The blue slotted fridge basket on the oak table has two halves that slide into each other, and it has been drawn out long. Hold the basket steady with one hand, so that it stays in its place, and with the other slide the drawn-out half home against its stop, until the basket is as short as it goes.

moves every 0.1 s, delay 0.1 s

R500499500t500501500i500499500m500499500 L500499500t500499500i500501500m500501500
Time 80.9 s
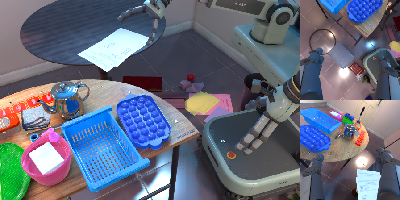C544 R482630482434550444425461554126t500425646i512574647m488574647e547605517 L559630362459590515534500594126t500575645i512426647m488426647e598586371

R499499498t500512500i500488500m500488500 L498499500t500488500i500512500m500512500
R498500495500501499500 L495500500500498501500i500512500m500512500
R497500487499502498500t500511499i500489499m500489499 L488501500500496502500t500489500i500511500m500511500
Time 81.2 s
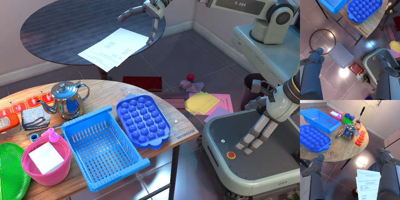C544 R482630482434550444425461554126t500428646i512571647m488571647e547605517 L559630362459590515534500594126t500572646i512429647m488429647e598586371

R495501479498503497500t500507499i500490499m500490499 L480501500500493503500t500492499i500511499m500511499
R492501469497505496500t500506500i500489500m500489500 L471502500499490505500t500494500i500511500m500511500
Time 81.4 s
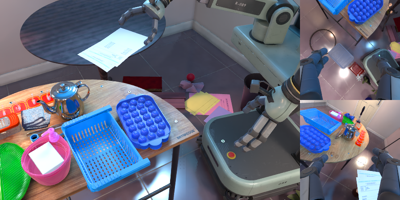C544 R482630480434550444425462555106t500438646i512561647m488561647e546605514 L557631362458590514532501595107t500563646i512439647m488439647e597587372

R489503460497506495500t500506500i500488500m500488500 L462502499499487507500t500494500i500511500m500511500
R487503452496507494500t500506500i500488500m500488500 L455503499499484508500t500494500i500512500m500512500
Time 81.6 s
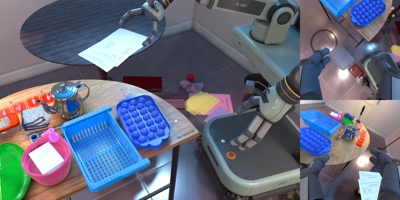C544 R481630476434551445426464557098t500441645i512556646m488556646e545605512 L554631362456589512528501596098t500559646i512445647m488445647e596587372

R486503446495508494500t500507500i500488500m500488500 L451504499499483508500t500493500i500512500m500512500
R486503444495509494500t500508500i500489500m500489500 L449504500499482509500t500492500i500511500m500511500
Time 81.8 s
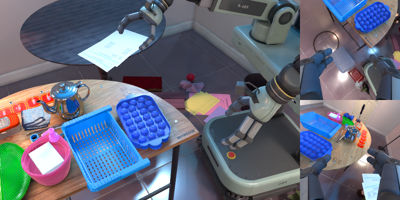C544 R479631469433552447427468560087t500444646i512549647m488549647e543605505 L546632362451587507519503598089t500556646i512451647m488451647e592588374

R486503443495509493500t500509500i500495500m500495500 L449504500499482509500t500492500i500505500m500505500
R486503443495509493500t500509500i500496500m500496500 L449504500499482510500t500491500i500504500m500504500
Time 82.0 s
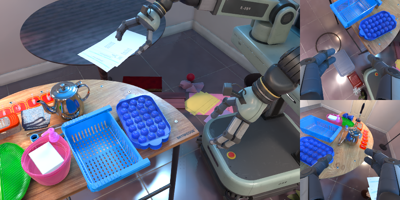C544 R476631457432553449430473566074t500450646i512541647m488541647e540604493 L536633362446584500507504600075t500550646i512459647m488459647e585591378

R486503443495508493500t500509500 L448504499499482510500t500491500
R485504443495508493500t500499500i500497500m500497500 L448505499499482510500t500502500
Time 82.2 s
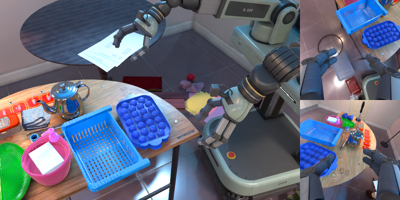C544 R474632450432554451431477569069t500454646i512540647m488540647e538604488 L529633361443582495499505600070t500547646i512460647m488460647e582592379

R484505443495508493500t500509499i500490499m500490499 L448507499499482509500t500495499i500508499m500508499
R483508444495509493500t500504500i500497500m500497500 L449509498499482509500t500496500i500501500m500501500
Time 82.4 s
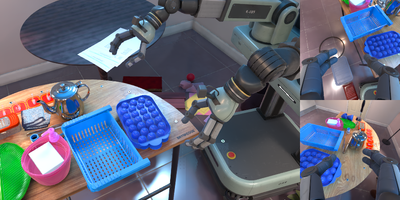C544 R471633439432556453434483574064t500456646i512538647m488538647e534604475 L518634361438578487485504599066t500544646i512461647m488461647e574595383

R482511445495509493500t500513498i500493499m500493499 L450512498499482509500t500490499i500505499m500505499
R481516448495509493500t500500501i500505500m500505500 L451516496499482509500t500497500i500497500m500497500
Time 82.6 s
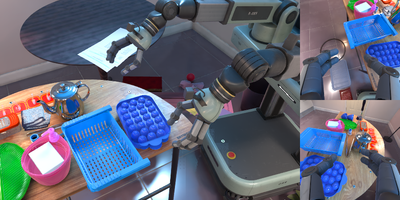C544 R468634429432558455438488577055t500462645i512533646m488533646e530604466 L510636360436575480475504597059t500541645i512465646m488465646e567598386

R479521450495509493500t500498500 L453520495499482509500
R478527457495508494500 L457525493499483509500t500502500
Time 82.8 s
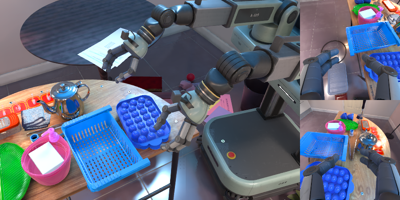C544 R465636423432559456440491580050t500466645i512532646m488532646e528605462 L504638360436572475467503594055t500537645i512465646m488465646e564600387

R477532464496507494500 L462529492499484509500
R478534474497505496500 L469531491499488507500
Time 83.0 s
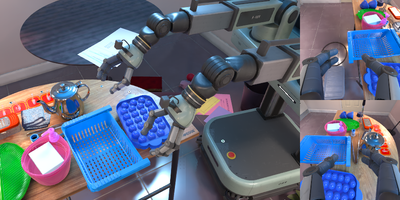C544 R462641415432560458444496583058t500462645i512537646m488537646e524607454 L496642358435569468458502591059t500538645i512463646m488463646e557604389

R481532482 L476530491499493504500
R485525489 L484524492
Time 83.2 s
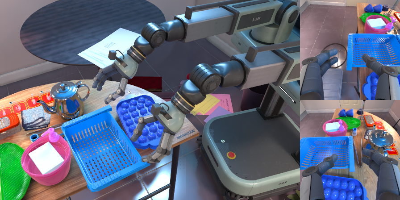C544 R458647410433562459447499585060t500461645i512538646m488538646e520611448 L490647357435566463450500587060t500539645i512462646m488462646e552610390

R490518493 L490517494
R494510497 L494510497
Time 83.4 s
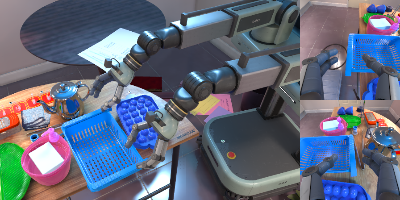C544 R454652407433562459448500585060t500461645i512538646m488538646e516617446 L486652355435565461448500586060t500539645i512462646m488462646e548615389

hold
hold
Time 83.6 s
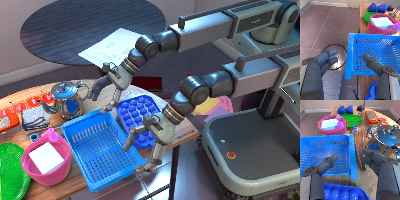C544 R453654407433562459448500585060t500461645i512538646m488538646e515618445 L485654354435565461448500586060t500539645i512462646m488462646e548616389

hold
hold
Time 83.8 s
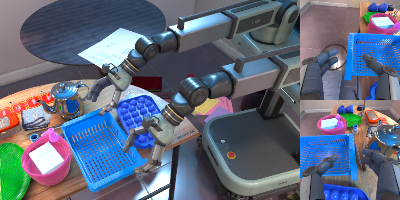C544 R453654407433562459448500585060t500461645i512538646m488538646e515618445 L485655354435565461448500586060t500539645i512462646m488462646e548617389

hold
L500498500
R501498500 L500497500
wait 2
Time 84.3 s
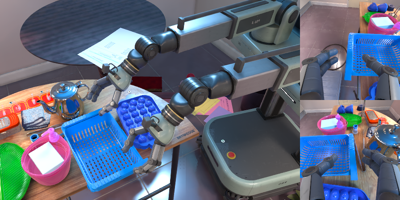C544 R453654407433562459448500585060t500461645i512538646m488538646e515618445 L485654354435565461448500586060t500539645i512462646m488462646e548616389

hold
R498501500t500505500i500495500m500495500 L499502500t500495500i500505500m500505500
R496506498 L497506499
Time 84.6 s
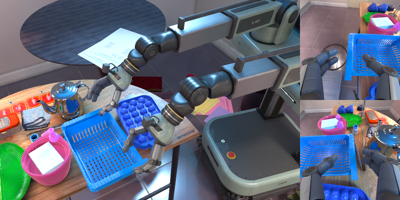C544 R453654407433562459448500585060t500461645i512538646m488538646e516618445 L485654354435565461448500586060t500539645i512462646m488462646e548616389

R492514496t500505500 L493514496
R489521494t500505500i500495500m500495500 L489521494500499500500t500495500i500505500m500505500
